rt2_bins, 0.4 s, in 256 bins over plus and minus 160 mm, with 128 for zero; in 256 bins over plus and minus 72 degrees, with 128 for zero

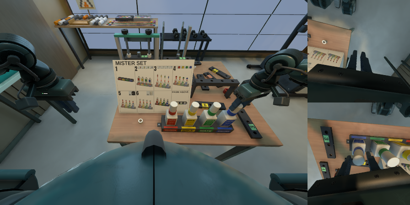R 392 -366 181, 1 1 -100, -28 96 1, 44. L 339 300 234, 1 0 -100, 1 100 0, 12. Base. Head 0 50. Camera 106 0 549, 64 0 -77, 0 -100 0

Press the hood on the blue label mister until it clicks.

0 128 128 122 128 128 128 153 128 128 128 128 128 128 227 128 128 128 128 128
